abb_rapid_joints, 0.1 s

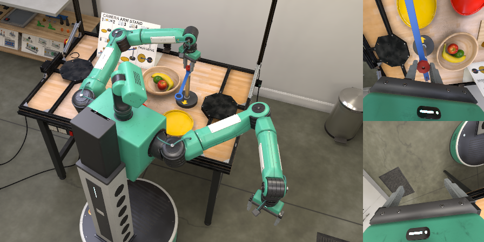R joints 105 32 74 116 75 92 30, 80 -684 185, 0 0 -100, 0 100 0, 110. L joints 104 16 -83 83 -78 102 -116, 602 11 254, 0 0 -100, 8 100 0, 32. Torso joints 478. Base. Camera -740 -764 1584, 57 34 -75, 55 -84 4
T_ROB_R: MoveAbsJ [104.8,32.2,73.6,115.6,75.2,92.1,30.2], vmax, fine, tool0;
T_ROB_R: g_MoveTo 110.0;
T_ROB_L: MoveAbsJ [103.7,16.1,-83.0,82.6,-78.2,102.0,-116.0], vmax, fine, tool0;
T_ROB_L: g_MoveTo 32.3;
Set_torso [477.8];
Set_base [0.0,0.0,0.0];

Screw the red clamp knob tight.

T_ROB_R: MoveAbsJ [104.8,32.2,73.6,115.5,75.1,92.1,30.2], vmax, fine, tool0;
T_ROB_L: MoveAbsJ [103.1,16.0,-82.0,82.7,-79.0,102.9,-142.5], vmax, fine, tool0;
T_ROB_L: g_MoveTo 0.1;
Set_base [0.1,0.0,0.0];
